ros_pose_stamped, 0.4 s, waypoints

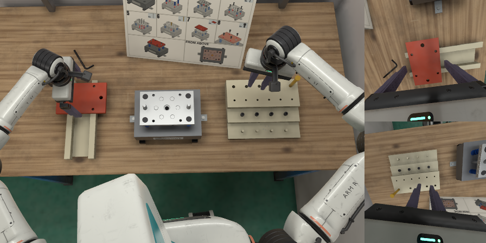R 507 -322 168, 0 0 -100, 35 94 0, 29. L 572 255 64, 0 0 -100, -100 10 0, 128. Base. Camera 178 -46 1104, 25 -3 -97, -12 -99 1
right_pose: {position: {x: 0.5072, y: -0.3223, z: 0.1677}, orientation: {x: -0.178, y: -0.984, z: -0.002, w: 0.002}}
right_gripper: {position: 0.0290}
left_pose: {position: {x: 0.5725, y: 0.2554, z: 0.0642}, orientation: {x: -0.672, y: 0.740, z: -0.002, w: 0.001}}
left_gripper: {position: 0.1279}
base: {forward: 0.0000, left: 0.0000, turn_left: 0.000}

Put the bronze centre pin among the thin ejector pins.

right_pose: {position: {x: 0.5277, y: -0.4602, z: 0.1509}, orientation: {x: -0.245, y: -0.969, z: 0.002, w: 0.001}}
left_pose: {position: {x: 0.5725, y: 0.2554, z: 0.0645}, orientation: {x: -0.672, y: 0.740, z: -0.002, w: 0.001}}
